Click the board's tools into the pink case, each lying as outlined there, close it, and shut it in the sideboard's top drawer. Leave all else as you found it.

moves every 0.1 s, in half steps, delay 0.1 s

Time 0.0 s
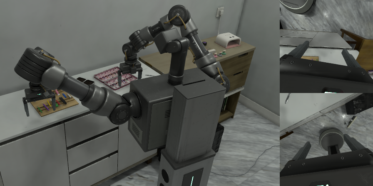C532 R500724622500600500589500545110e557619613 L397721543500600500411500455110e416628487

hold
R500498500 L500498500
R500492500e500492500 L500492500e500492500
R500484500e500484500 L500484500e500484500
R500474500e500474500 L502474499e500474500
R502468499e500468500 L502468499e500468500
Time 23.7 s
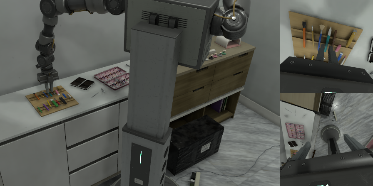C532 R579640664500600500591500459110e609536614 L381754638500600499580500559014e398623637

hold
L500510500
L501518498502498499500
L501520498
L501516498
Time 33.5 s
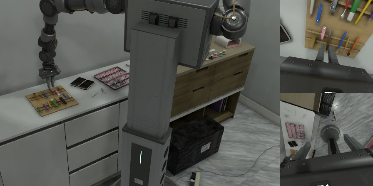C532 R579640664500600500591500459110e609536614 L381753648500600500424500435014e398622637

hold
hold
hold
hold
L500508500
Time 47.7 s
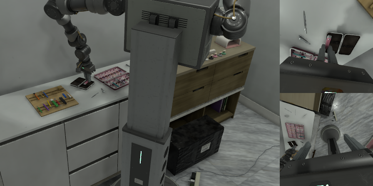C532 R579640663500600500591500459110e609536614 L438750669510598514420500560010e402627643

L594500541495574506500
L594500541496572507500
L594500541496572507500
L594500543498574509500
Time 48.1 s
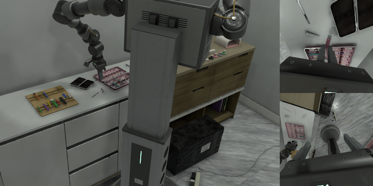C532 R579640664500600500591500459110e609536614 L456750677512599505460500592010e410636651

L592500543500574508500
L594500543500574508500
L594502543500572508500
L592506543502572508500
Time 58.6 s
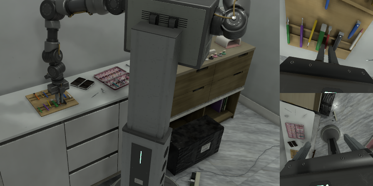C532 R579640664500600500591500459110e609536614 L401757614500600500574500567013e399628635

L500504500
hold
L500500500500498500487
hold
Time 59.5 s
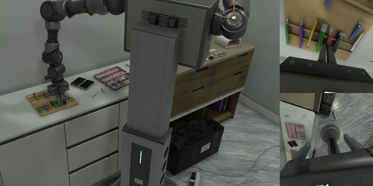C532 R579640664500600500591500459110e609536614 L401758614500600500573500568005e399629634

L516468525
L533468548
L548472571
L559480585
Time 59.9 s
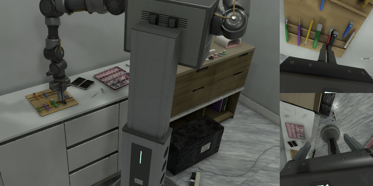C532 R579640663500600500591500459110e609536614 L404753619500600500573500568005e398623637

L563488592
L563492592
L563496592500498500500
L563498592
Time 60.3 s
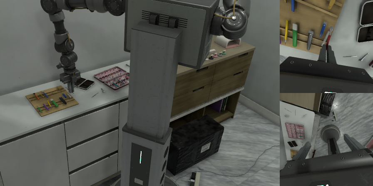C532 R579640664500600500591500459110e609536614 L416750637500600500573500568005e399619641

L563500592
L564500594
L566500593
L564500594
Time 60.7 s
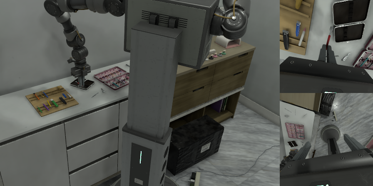C532 R579640664500600500591500459110e609536614 L428750655500600500573500569005e402623645

L564500594500498500500e537538541
L561502592e543538546
L563508592
L562514588
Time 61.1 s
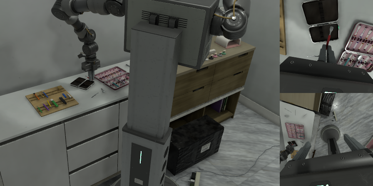C532 R579640663500600500591500459110e609536614 L441750674501600500572500569005e409631652

L558520583
L548524569
L532524545
L516522525
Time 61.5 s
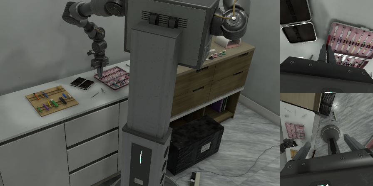C532 R579640664500600500591500459110e609536614 L452754690501600500572500569005e420640661

L504514507
hold
hold
hold
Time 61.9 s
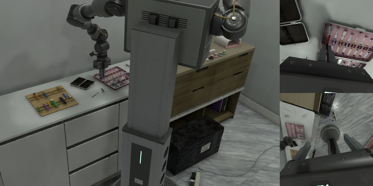C532 R579640664500600500591500459110e609536614 L454757693500600500572500569005e424643662

hold
L500506500500498500500
L498512501
L499516498
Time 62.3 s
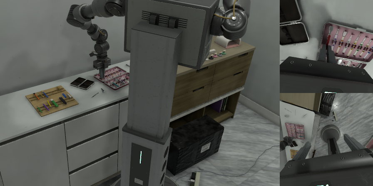C532 R579640664500600500591500459110e609536614 L454758693500600500572500570005e424643662

L500514500
L502508499
L500504500500500500510
L500500500501500502507
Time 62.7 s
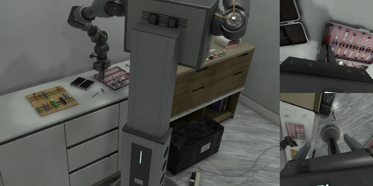C532 R579640664500600500591500459110e609536614 L454760693500600500572500570005e425645662

L500500500
L500500500500500500500
L500498500
L500488500
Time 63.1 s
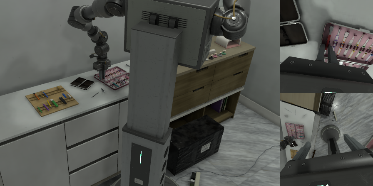C532 R579640664500600500591500459110e609536614 L454760693500600500572500570012e425645662

L498480501
L492484509
L486494515
L488500514
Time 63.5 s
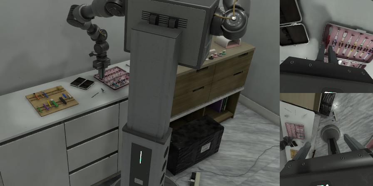C532 R579640663500600500591500459110e609536614 L453757694500600500572500570012e424644662

hold
hold
L499500498500500500488
hold
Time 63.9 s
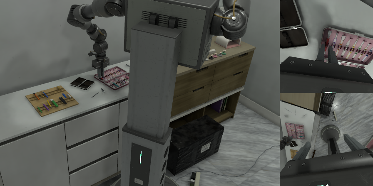C532 R579640664500600500591500459110e609536614 L452758696500600500572500570012e424644663

hold
hold
hold
L500506500
L500512500
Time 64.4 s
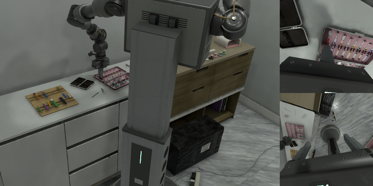C532 R579640664500600500591500459110e609536614 L452758696500600500571500570000e424644663

L502520499
L502520499
L500518500
hold
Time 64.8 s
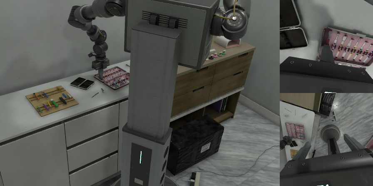C532 R580640663500600500591500459110e609536614 L452759696500600500571500570000e425645663

hold
hold
L500504500
L498490494
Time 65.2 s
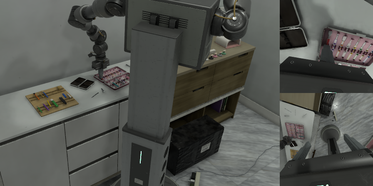C532 R580640663500600500591500459110e609536614 L452759696500600500571500570000e425645663

L484470475
L467454453500502500521
L451452427500504500500
L441464409500504500500
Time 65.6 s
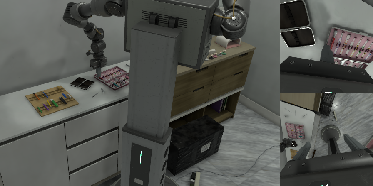C532 R579640664500600500591500459110e609536614 L448754690500600500572500569000e420640660

L435476403500504500500
L433486401500504500500
L436494404500504500500
L433498403500504500500
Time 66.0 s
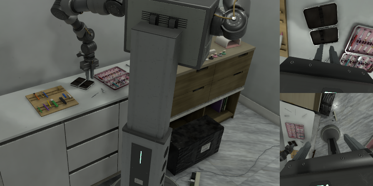C532 R579640663500600500591500459110e609536614 L435749670500600500574500567021e407629651

L435498401499504498500
L434498399499504498500
L435500401500504500500
L435500403500504500500
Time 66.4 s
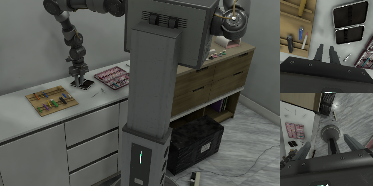C532 R579640663500600500591500459110e609536614 L422749651500600500576500565021e401621644

L433500403500506500500
L433502401
L433504401500504500500
L433506401500504500500
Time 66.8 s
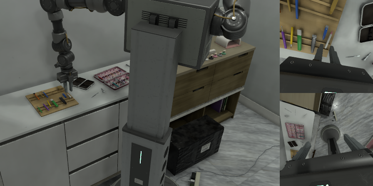C532 R579640664500600500591500459110e609536614 L409749631500600500578500563021e398618640

L438510406500504500500
L446514418500504500500
L465518446
L481520470e503530491
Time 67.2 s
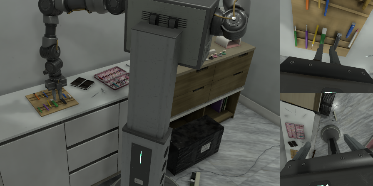C532 R579640663500600500591500459110e609536614 L397752614500600500580500560021e397622635

L495514491e507522502
Le506512505
L500500500
L499500498
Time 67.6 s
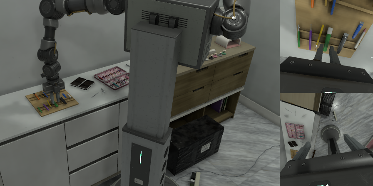C532 R579640664500600500591500459110e609536614 L396754612500600500580500560021e398626635

hold
hold
L500508500500502500500
L500516500
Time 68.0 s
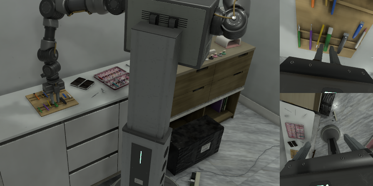C532 R579640663500600500591500459110e609536614 L396754611500600500580500560021e398626635

L499520498
L499516498
L500510500
hold
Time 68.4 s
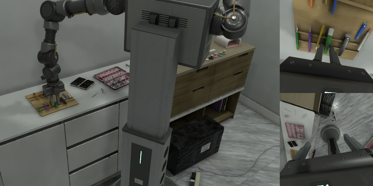C532 R579640664500600500591500459110e609536614 L395758611500600500580500560021e399629634

L500502500
L500500500500500500479
hold
hold
hold
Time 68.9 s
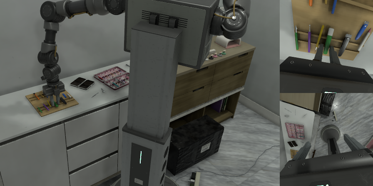C532 R579640664500600500591500459110e609536614 L395758611500600500580500560019e399630634

hold
hold
L500498500
L500488500
L506474505
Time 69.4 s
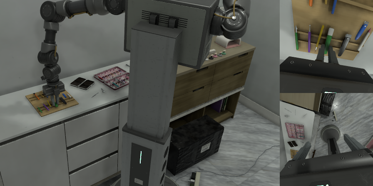C532 R579640664500600500591500459110e609536614 L395758611500600500580500560013e399630634

L530466522
L556468546500498500500
L580474564500496500500
L588482572500496500500
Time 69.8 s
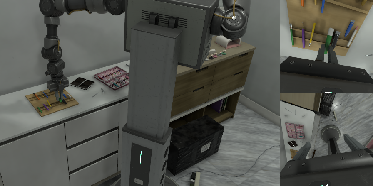C532 R579640663500600500591500459110e609536614 L402752617500600500580500560013e398623636

L594490576
L594494578500496500500
L594498576
L594500576500496500500
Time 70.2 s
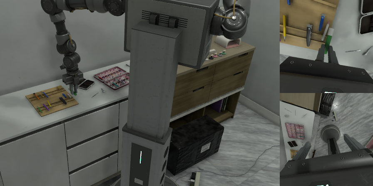C532 R579640664500600500591500459110e609536614 L421750633500600500578500563013e399620640

L594500576
L596500578500496500500
L594500576
L596500578500496500500
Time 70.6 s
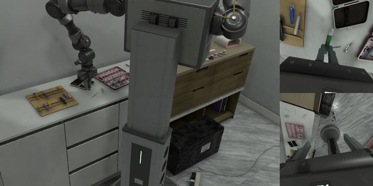C532 R579640664500600500591500459110e609536614 L440750648500600500577500564013e403626645

L596500578500496500500
L594500578500496500500
L594500576498496501500
L594500576
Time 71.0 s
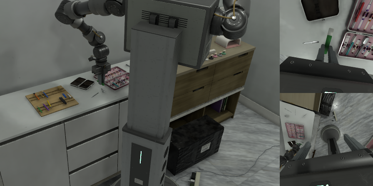C532 R579640664500600500591500459110e609536614 L459750664500600500575500566013e412636653

L594500576500496500500
L596502576e581538555
L593506574501496502500
L594510576501496502500
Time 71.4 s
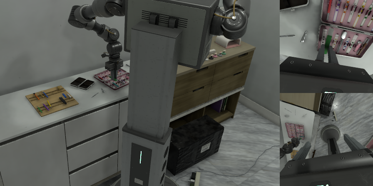C532 R579640664500600500591500459110e609536614 L477750679500600500573500568013e426645663

L588516570500496500500
L577522561
L552526541
L527524521
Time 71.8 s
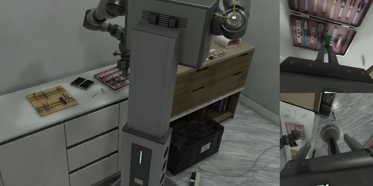C532 R580640664500600500591500459110e609536614 L494754693500600499572500570013e444651672

L508516506
L502506501502498499500
hold
hold
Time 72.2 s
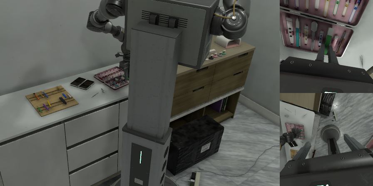C532 R579640664500600500591500459110e609536614 L496757694500600500571500570013e449654673

hold
L500508500
L500514500
L501518498
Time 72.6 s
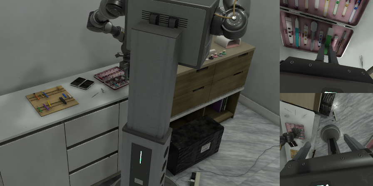C532 R580640664500600500591500459110e609536614 L496758694500600500571500570013e449654672

L500514500
L500508500
L500504500500500500510
L500502500500500500504
